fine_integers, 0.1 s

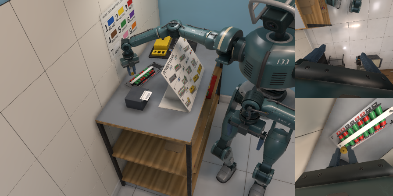R 236 -757 98, 0 0 -100, -92 40 0, 23. L 411 67 223, 0 0 -100, 0 100 0, 110. Base. Camera 1042 253 1044, -49 -55 -68, -66 74 -13
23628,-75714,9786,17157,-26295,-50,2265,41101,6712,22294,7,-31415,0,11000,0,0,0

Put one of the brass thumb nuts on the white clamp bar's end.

25691,-75440,7486,18951,-25036,145,1390,41078,6713,22301,9,-31412,4,11000,-20,-6,0
